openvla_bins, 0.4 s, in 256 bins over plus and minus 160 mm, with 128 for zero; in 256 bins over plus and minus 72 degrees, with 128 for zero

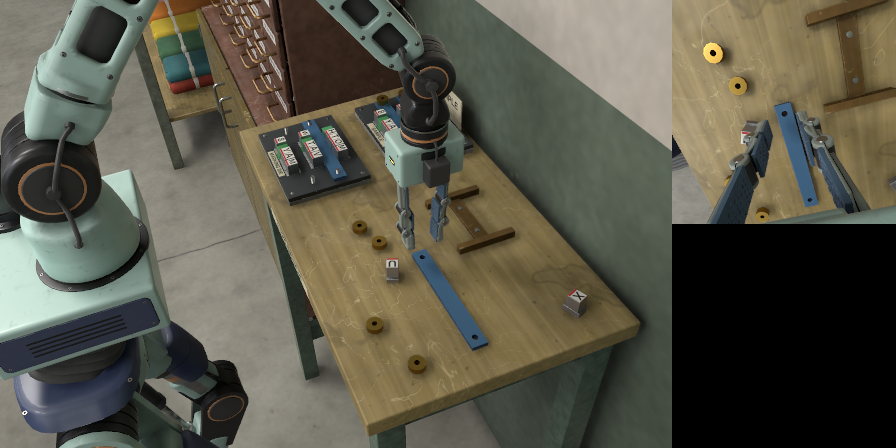R 134 10 995, 8 73 68, 94 -28 19, 35. Base. Camera 1622, -9 -73 -68

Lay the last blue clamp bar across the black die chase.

134 139 123 128 128 128 64 128 128 128
